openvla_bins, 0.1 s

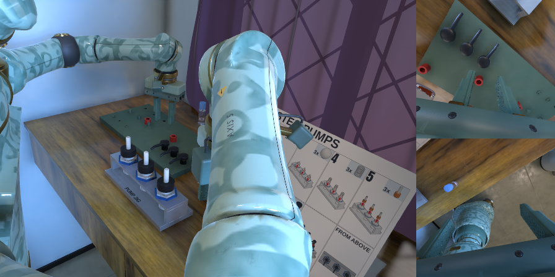R 19 110 478, -8 86 50, 39 49 -78, 110. L -134 -63 1065, -9 87 49, -92 -26 29, 35. Base. Camera 614, 8 -86 -50

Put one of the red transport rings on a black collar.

128 128 128 128 128 128 255 131 128 134 129 102 113 81 128 128 128
